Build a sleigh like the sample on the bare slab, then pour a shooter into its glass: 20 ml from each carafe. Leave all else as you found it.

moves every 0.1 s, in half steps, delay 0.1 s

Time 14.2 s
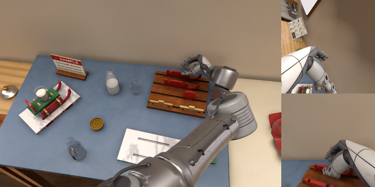C556 R540724431427566520525499597028t515528634i525572636m506573635r489544571e552645325 L330585364574517566567465434104t509510633i525388635m506387635r489387631e277635270

R494518503
R498516496
R500504496
hold
hold
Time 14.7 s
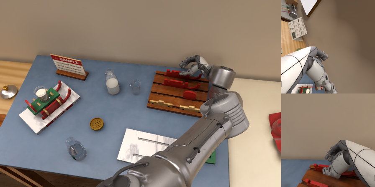C556 R538727432427566519525500597028t515528634i525572636m506573635r489544571e549649327 L330585364574517566567465434104t509510633i525388635m506387635r489387631e277634270

hold
hold
hold
R500496498
hold
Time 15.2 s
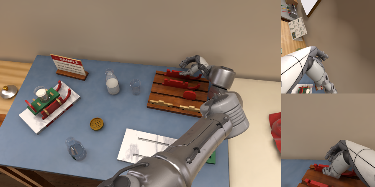C556 R538727432427566519525500597028t515528634i525572636m506573635r489544571e549649327 L330585364574517566567465434104t509510633i525388635m506387635r489387631e277634270

hold
hold
R498512496t501504500i500496500m500497500
R500526496t501505500i500495500m500495500
R500534496t501505500i500495500
R500526498t501504500i500494500m500495500
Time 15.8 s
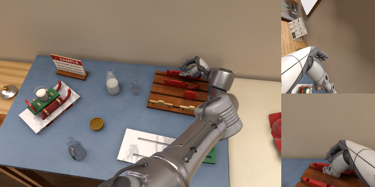C556 R538731432427566519524500597021t516532634i525568636m506569635r489544571e545653328 L330585364574517566567465434104t509510633i525388635m506387635r489387631e277635270

R496512496t501504500i500495500m500495500
R496500496502500500500t501504500i500494500m500495500
Rt501504500i500494500m500495500
Rt501504500i500494500m500495500
Rt501504500i500494500m500495500
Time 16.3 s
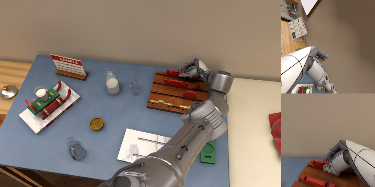C556 R538734433427566519524499597008t516538634i525560636m506562635r489544571e537661329 L330585364574517566567465434104t509510633i525388635m506387635r489387631e277634270

Rt500499500i500499499m500495500
Rt500502500i500498499m500499500
R499494494t501507498i499496498m500499498r500500499
R499476492t501510497i499495499m500499498r500500497
R497450488t501509497m500497498
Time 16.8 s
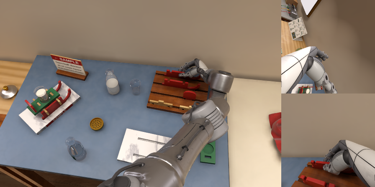C556 R538734432427566519524499597005t516538635i526558636m506560635r489544571e538661329 L330585364574517566567465434104t509510633i525388635m506387635r489387631e277635270

R491424475500500500500t501508498r500500497
R483418453i499494498r500500497
R475426430t501507498r500500497
R467440413
R460462399t501508498i499495498r500501497
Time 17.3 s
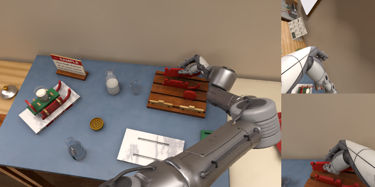C556 R535717422428566519525499597004t516538635i526558636m507560635r489544566e563638317 L330585364574517565567465434104t509510633i525388635m506387635r489387631e277635270

R457482394
R455504390
R457516392
R457524392
R459526393
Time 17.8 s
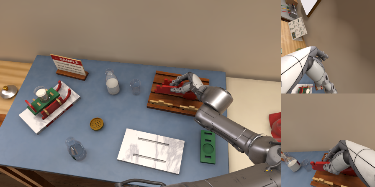C556 R525714398428566519525499597004t516538635i526558636m507560635r489545563e575644287 L330585364574517565567465434104t509510633i525388635m506387635r489387631e277635270

R459528393
R459528393
R459528393
R460528395500500502500
R460528397
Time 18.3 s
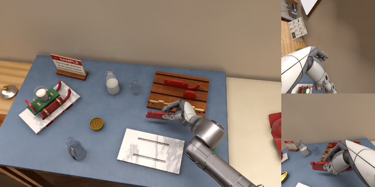C556 R514721369428566519525499597004t516538635i526558636m507560635r489545563e573659259 L330585364574517565567465434104t509510633i525388635m506387635r489387631e277635270

R460528403
R470528425
R481528452
R492518477
hold
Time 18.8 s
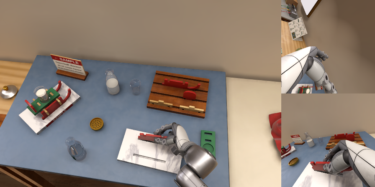C556 R506729350427566520525499597004t516538635i526558636m507560635r489545563e566667238 L330585364574517566567465434104t509510633i525388635m506387635r489387631e277635270

hold
hold
hold
hold
R500502498496504504500
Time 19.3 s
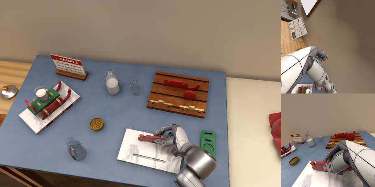C556 R506729349427566519525499597004t516538635i526558636m507560635r489545563e565668237 L330585364574517566567465434104t509510633i525388635m506387635r489387631e277635270

R502504500495510507500
R502504500495512507500
R502504500496510504500
R500502498498506502500
hold
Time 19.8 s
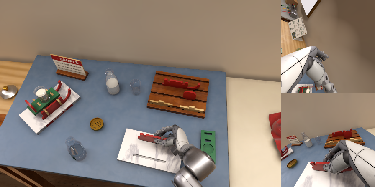C556 R507730350426563522531504595004t516538635i526558636m507560635r489545563e563671235 L330585364574517566567465434104t509510633i525388635m506387635r489387631e277634270

hold
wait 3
R502498500
hold
hold
hold
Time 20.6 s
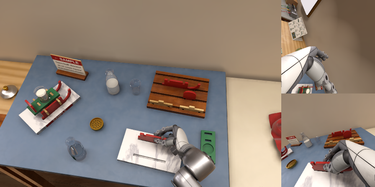C556 R507730350426563523533504594004t516538635i526558636m507560635r489545563e562671235 L330585364574517566567465434104t509510633i525388635m506387635r489387631e277634270

R500502500
R500504500t502509497m500497499r500501499
R502506500
R502508498
R500512498
R500512498
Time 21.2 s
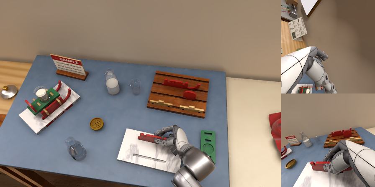C556 R507732350426563523533504594004t517539634i526558636m507560635r489546563e562672235 L330585364574517566567465434104t509510633i525388635m506387635r489387631e277634270

R502508498
hold
hold
R504490498
R502478498
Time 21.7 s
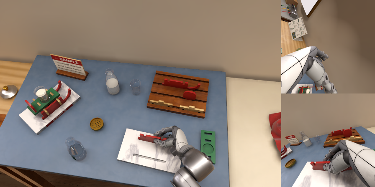C556 R506733350426563523532504594004t517539634i526558636m507560635r489546562e561673236 L330585364574517566567465434104t509510633i525388635m506387635r489387631e277635270

R502480498
hold
hold
hold
R500500498503500506500
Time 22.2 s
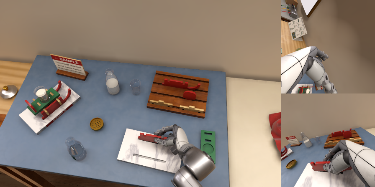C556 R507730350426563523533504594004t517539634i526558636m507560636r489546562e562671235 L330585364574517566567465434104t509510633i525388635m506387635r489387631e277634270

R500502496505502508500
R500502496505502506500
hold
hold
R500500498
hold
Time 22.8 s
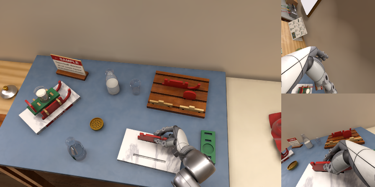C556 R506731350424560525533503594004t517539634i526558636m507560636r489546562e561672234 L330585364574517566567465434104t509510633i525388635m506387635r489387631e277634270

hold
R502502498500502500500
R502506498t503508498
R500508498t503508498
R500508498t503508498
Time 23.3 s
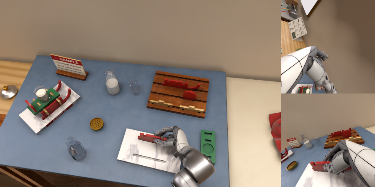C556 R507732350424560525534503594004t517539634i526558636m507560636r489546562e560673234 L330585364574517566567465434104t509510633i525388635m506387635r489387631e277634270

R502510498t503508498
R502512498t503508498
Rt503508498
R500502498t503508498
Rt503508498
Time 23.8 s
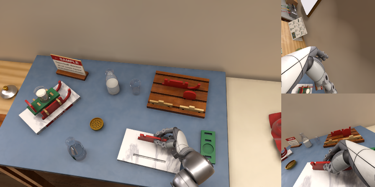C556 R507734350424560525534503594004t517539634i526558636m507560635r489546562e559674234 L330585364574517566567465434104t509510633i525388635m506387635r489387631e277634270

Rt503508498
Rt502506498i499496499
Rt501502500i500499500m500499500
Rt500499500i500501500m500501500
hold
Rt500499500i500501500m500501500
Ri500501500m500501500
Rt500497500i500503500m500503500
Rt499494500i499508500m500507500r500499503
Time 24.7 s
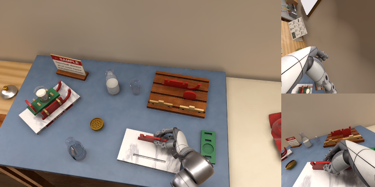C556 R506734350424560525534503594008t516537635i527560636m507561636r489546562e559674234 L330585364574517566567465434104t509510633i525388635m506387635r489387631e277635270

Rt499491500i499512500m500509500r500499505
Rm500509500r500499506
Rt499496499i500506499r500499505
Rt500500499r500499504
hold
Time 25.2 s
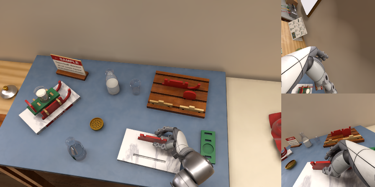C556 R506734350424560525534503594028t515528635i526572636m507572636r489544569e559674234 L330585364574517566567465434104t509510633i525388635m506387635r489387631e277634270

hold
R500496498
R500476498
R502452502
R510438517
R518440538500498498500
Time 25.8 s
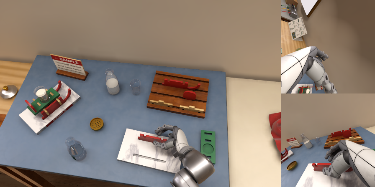C556 R506730350424560525534503594028t515529634i526572635m507573636r489544571e560673233 L330585364574517566567465434104t509510633i525388635m506387635r489387631e277634270

R529460568
R539482589500496498500
R544494598502496498500
R544494600502496496500
R542494598500496496500
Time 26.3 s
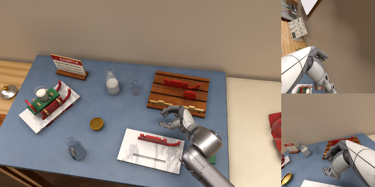C556 R514721368424561523531503595028t515529634i526572635m507573636r489544571e570664252 L330585364574517566567465434104t509510633i525388635m506387635r489387631e277634270

R542492596500496496500
R544494596502496496500
R544496598501496494500
R544500600e489438630
R542504598500498496500e474446629
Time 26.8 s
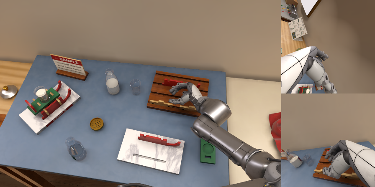C556 R525721394425563520527501596028t515529634i526572635m507573636r489544571e574649283 L330585364574517566567465434104t509510633i525388635m506387635r489387631e277634270

R541512594500496496500
R539518587501496494500
R526526562
R513536531500500496500
R505526508
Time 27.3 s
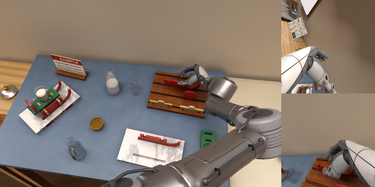C556 R535725418426565519524500597028t515529634i526572635m507573636r489544571e564642313 L330585365574517566567465434104t509510633i525388635m506387635r489387631e277634270

hold
R500500496
hold
hold
hold
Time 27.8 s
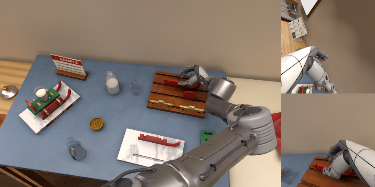C556 R535728419427565519525500597028t515529634i526572635m507573636r489544571e562644315 L330585364574517566567465434104t509510633i525388635m506387635r489387631e277635270

hold
R498500496
hold
hold
hold
R500508498t500502500i500497500m500496499
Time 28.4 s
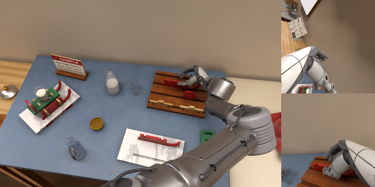C556 R535728419427565519525500597028t515529634i526572635m507573636r489544571e562645315 L330585364574517566567465434104t509510633i525388635m506387635r489387631e277635270

R500520496502500500500t501504500i500496500m500494499
R498526496m500495500
R498524496t500503500i500496500m500496500
R498512498t500502500i500496500m500496500
Rt500502501i500496500m500495500
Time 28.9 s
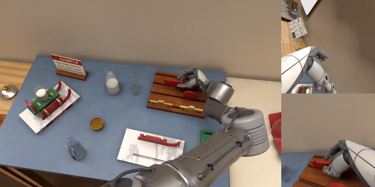C556 R535734419427565519525500597018t516533634i526568635m507567635r489544571e559649316 L330585364574517566567465434104t509510633i525388635m506387635r489387631e277635270

R500498498t500503500i500495500m500495500
Rt501503500i500496500m500495500
Rt501505500i500495500m500495500
Ri500495500m500495500
Rt501504500i500495500m500495500
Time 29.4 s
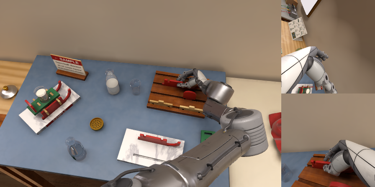C556 R535734419427565519525500597007t516537634i526561635m507560636r489544571e559649316 L330585364574517566567465434104t509510633i525388635m506387635r489387631e277635270

R500494496t500499500i500495500m500500499
R498474496t500505499i499499500m499498499
R497452492t501509498i499499499m499497498r500500497
R494432480
R488422463i499496498m500495498r500500497
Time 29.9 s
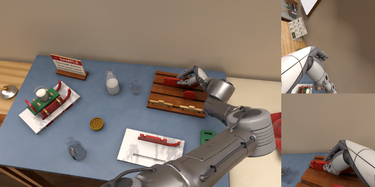C556 R535728418427565519525500597005t516538635i526559636m507559636r489544570e562646314 L330585364574517566567465434104t509510633i525388635m506387635r489387631e277635270

R481420446t501507498r500500497
R473426432t501507498r500500497
R466456415t501507498r500500497
R458486400
R457504394t500508498r500501498
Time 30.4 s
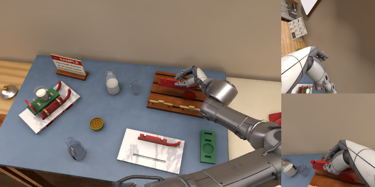C556 R530712405427566519525499597004t516538635i526559635m507558636r489544565e575637295 L330585364574517565567465434104t509510633i525388635m506387635r489387631e277635270

R459504393
R459504393
R457504394
R457506394
R457506394
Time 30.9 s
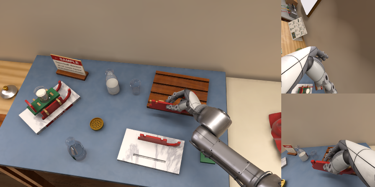C556 R518713375427566519525499597004t516538635i526559635m507558636r489545563e577651264 L330585364574517565567465434104t509510633i525388635m506387635r489387631e277635270

R459506393t500508498r500501499
R460508395t500508498
R460518397t500508498
R460532401t500508498
R465546409t500508498
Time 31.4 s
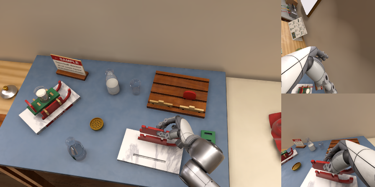C556 R509715351427566520525499597004t516538635i526559635m507558636r489546563e571659237 L330585364574517566567465434104t509510633i525388635m506387635r489387631e277635270

R470556421t500508498
R478556442498500500500t500508498
R486546463t500508498
R494526482t500508497m500496499
R499510492t500508497
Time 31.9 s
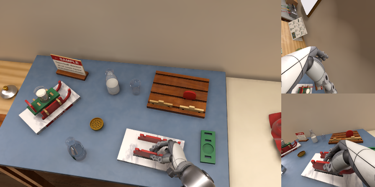C556 R502729333427566519525500597004t516538635i526559635m507558636r489546562e561666221 L330585364574517566567465434104t509510633i525388635m506387635r489387631e277635270

Rt500508497
Rt500508498m499496498
Rt500508498
Rt500508498
Rt500508498
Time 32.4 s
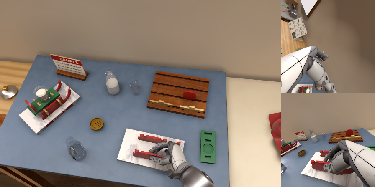C556 R502729332427566519525500597004t516538635i526559635m507558636r489546562e560667221 L330585364574517566567465434104t509510633i525388635m506387635r489387631e277635270

R502498500t500508498
Rt500508498
Rt499508497
Rt499508497
Rt499508498
R502502500504500500500t499508498i499497499
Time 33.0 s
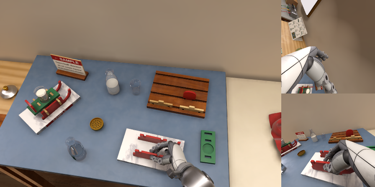C556 R502729332427566519525500597004t516538634i526559635m507558636r489546562e560667221 L330585364574517566567465434104t509510633i525388635m506387635r489387631e277635270

R502506500508500499500t499508498
R500508500510500499500t499508498
R500504498t499508498i500496499
Rt499508498
Rt499508497
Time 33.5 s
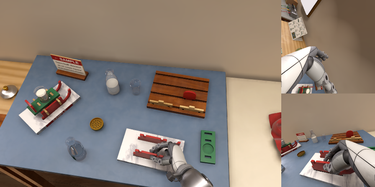C556 R502731333428565522525495597004t516538635i525559636m507558636r489546562e558669219 L330585364574517566567465434104t509510633i525388635m506387635r489387631e277635270

Rt499508497
R502500498500498500500t499508498
R502502498502496502500t499508498
R502504500t499508498
R502506500t499508498
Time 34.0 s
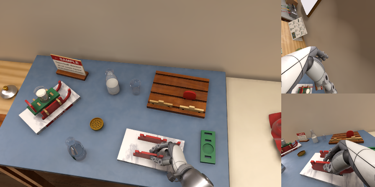C556 R502731333427565522524495597004t516538635i526559636m507558636r489546562e559668220 L330585364574517566567465434104t509510633i525388635m506387635r489387631e277635270

R502510498t499508498
R500512498t499508498
R500512498t499508497
Rt499508497
Rt498508497
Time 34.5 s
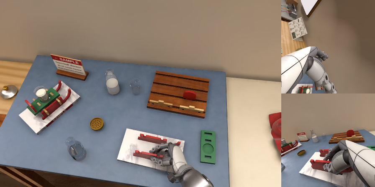C556 R502733333427565522523494597004t516538635i526559636m507558636r489546562e558669221 L330585364574517566567465434104t509510633i525388635m506387635r489387631e277635270

Rt498508498
Rt498507498
R502498498t498507498
R502490498t498508498
R500488498t498508498
R500490498t498508498
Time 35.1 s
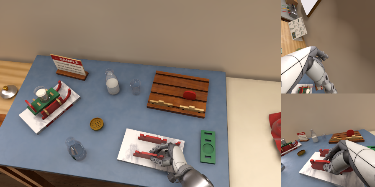C556 R502733333427565522524494597004t516538634i526559636m507558636r489546562e559669221 L330585364574517566567465434104t509510633i525388635m506387635r489387631e277635270

Rt498508498
Rt498508498
Rt498508497
R502500498500502500500t498508497
R500504500498506500500t498508497
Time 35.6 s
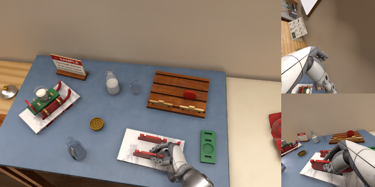C556 R502731333427565522524494597004t516538635i526559636m507558636r489546562e559668221 L330585364574517566567465434104t509510633i525388635m506387635r489387631e277635270

R500508498496506502500t498508498
R500510498t498508498
R500512498t498508498
R502514500t498508498
R502510498t498508498
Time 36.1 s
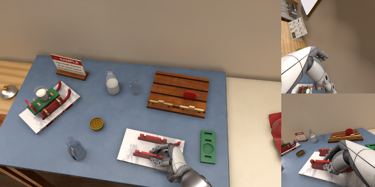C556 R502734333427564523527496596004t516538635i526559636m507558636r489546562e557671220 L330585364574517566567465434104t509510633i525388635m506387635r489387631e277635270

Rt498508498
R500500498t498508497
Rt498508497
Rt498508497
Rt499504499i499498499m500498499
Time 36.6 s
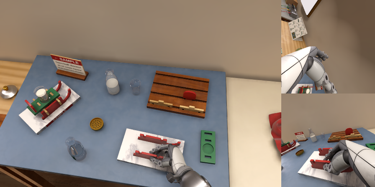C556 R502735333427564523527496596004t517538634i526559636m507558636r489546562e556671220 L330585364574517566567465434104t509510633i525388635m506387635r489387631e277635270

Rt500500501i500501500m500500501
Rm500501500
Rt500499500i500501500m500501500
Ri500501500m500501499
Rt500499499i500502500m500502500
Rt499495500i500505500m500505500
Rt499493500i500509500m500510500r500499504
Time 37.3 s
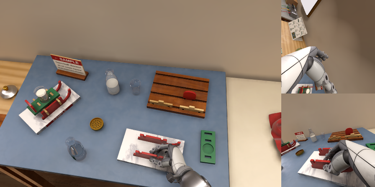C556 R502735333427564523527496596009t516536634i526561636m507561636r489546562e556671220 L330585364574517566567465434104t509510633i525388635m506387635r489387631e277635270

Rt499493500i500509500m500509499r500499506
Rt500497500r500499506
Rr500499505
Rt500501500
R502486498
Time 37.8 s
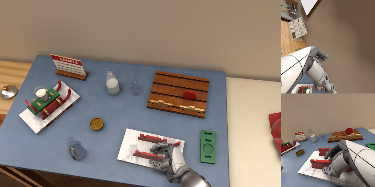C556 R502735333427564523527496596025t515530635i526571636m507570635r489544570e556671220 L330585364574517566567465434104t509510633i525388635m506387635r489387631e277635270

R502464498i499500500r500500501
R500460498
R500478498
hold
R502498498
